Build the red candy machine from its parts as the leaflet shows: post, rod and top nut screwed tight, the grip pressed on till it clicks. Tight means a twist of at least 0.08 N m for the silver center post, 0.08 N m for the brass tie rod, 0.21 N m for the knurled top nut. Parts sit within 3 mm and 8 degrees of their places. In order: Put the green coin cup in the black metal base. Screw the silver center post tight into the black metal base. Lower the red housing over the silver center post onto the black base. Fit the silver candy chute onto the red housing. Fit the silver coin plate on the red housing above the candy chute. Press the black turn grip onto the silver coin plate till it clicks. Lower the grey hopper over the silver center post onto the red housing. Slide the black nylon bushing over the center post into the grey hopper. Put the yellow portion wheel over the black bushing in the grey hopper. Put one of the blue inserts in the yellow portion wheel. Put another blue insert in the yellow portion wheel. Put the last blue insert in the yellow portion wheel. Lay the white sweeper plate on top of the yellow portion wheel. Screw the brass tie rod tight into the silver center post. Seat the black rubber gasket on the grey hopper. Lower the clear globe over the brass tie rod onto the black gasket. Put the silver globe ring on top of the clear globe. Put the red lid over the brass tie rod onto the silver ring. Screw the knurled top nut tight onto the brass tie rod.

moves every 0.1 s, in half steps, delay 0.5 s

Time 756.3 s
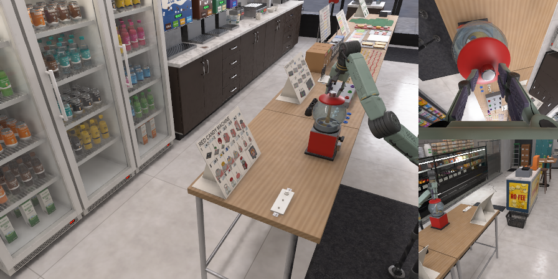C532 R650661607500595532407488534040e674664525

hold
hold
hold
hold
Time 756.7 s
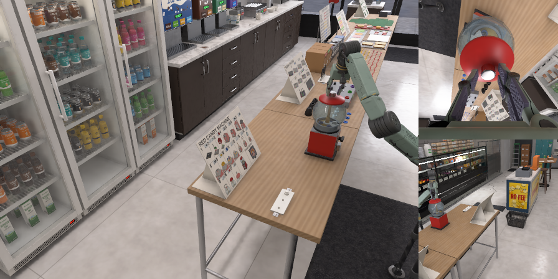C532 R650661607500595532402495516040e674664525

hold
hold
hold
R500500500501524508500
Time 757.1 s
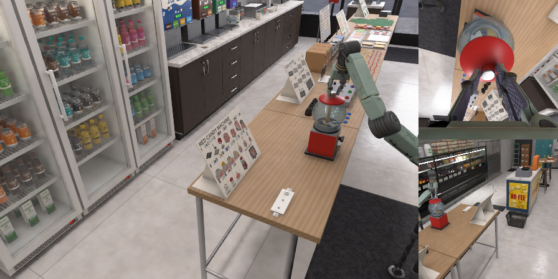C532 R650661607500595532401495516029e674664525

R500500500501564523500
R498500501500594534500
R498500501500606540500
R498500501502606539500e493510504
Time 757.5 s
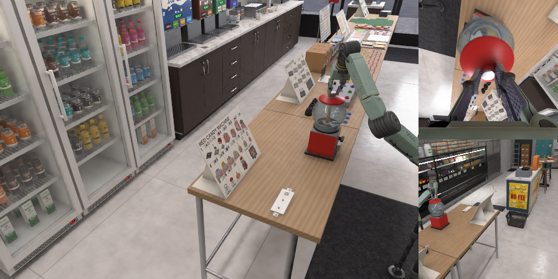C532 R650661607500595532401495516028e674664525

R500500500504604539500e500504494
R500500500505606541500e501502489
R498502501504606539500e499504490
R498502501503608537500e498504492
